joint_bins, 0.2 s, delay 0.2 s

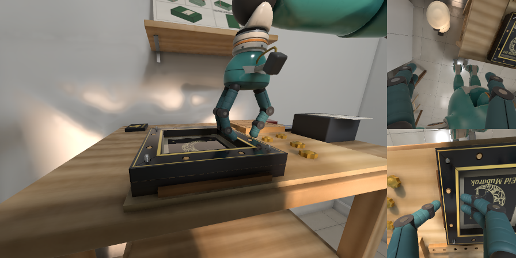R joints 95 85 -53 134 99 -92 -7, 387 -229 858, 0 0 -100, 18 98 0, 38, tips 0 -29 144, 12 25 146, -12 26 146. L joints 149 83 -76 120 -50 104 -15, 359 192 1070, 0 0 -100, 0 -100 0, 126, tips 0 75 145, 12 -74 147, -12 -74 147. Torso joints 352. Base. Camera 178 -35 925, 91 -36 -22, -37 -93 0

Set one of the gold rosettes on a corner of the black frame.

126 140 132 128 134 129 118 85 128 127 128 128 128 128 128 129 129 128 128 128 128 128 128 128 255 128 128 128 128 128 128 128 128 128 128 128 128 128
